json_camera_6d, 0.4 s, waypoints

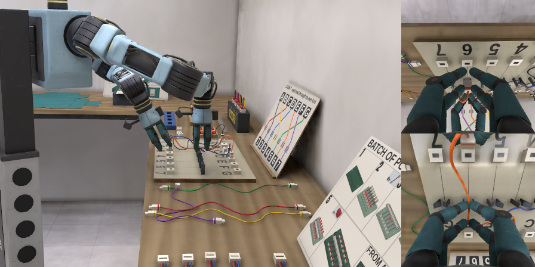R 3 43 1595, -2 97 24, -9 -24 97, 0, tips 19 -6 130, 19 9 130, -19 8 130, -19 -8 130. L -123 36 1583, 44 85 28, -8 -27 96, 3, tips 18 10 132, 19 -10 131, -19 -13 132, -19 12 132. Base. Camera 509, 3 -97 -24
{"right": {"position": [0.003, 0.043, 1.595], "rotation": [-0.996, -0.002, -0.088, -0.085, -0.237, 0.968], "gripper": 0.000, "thumb": [0.019, -0.006, 0.130], "index": [0.019, 0.009, 0.130], "middle": [-0.019, 0.008, 0.130], "ring": [-0.019, -0.008, 0.130]}, "left": {"position": [-0.123, 0.036, 1.583], "rotation": [-0.894, 0.445, 0.055, -0.075, -0.270, 0.960], "gripper": 0.003, "thumb": [0.018, 0.010, 0.132], "index": [0.019, -0.010, 0.131], "middle": [-0.019, -0.013, 0.132], "ring": [-0.019, 0.012, 0.132]}, "base": [0.000, 0.000, 0.000]}

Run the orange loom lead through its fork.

{"right": {"position": [0.001, 0.081, 1.604], "rotation": [-0.996, -0.017, -0.083, -0.076, -0.238, 0.968], "gripper": 0.000, "thumb": [0.019, -0.003, 0.128], "index": [0.019, 0.001, 0.126], "middle": [-0.019, 0.001, 0.127], "ring": [-0.019, -0.001, 0.127]}, "left": {"position": [-0.123, 0.054, 1.587], "rotation": [-0.896, 0.440, 0.060, -0.071, -0.274, 0.959], "gripper": 0.003, "thumb": [0.018, 0.010, 0.132], "index": [0.019, -0.010, 0.131], "middle": [-0.019, 0.025, 0.107], "ring": [-0.019, -0.024, 0.107]}, "base": [0.000, 0.000, 0.000]}
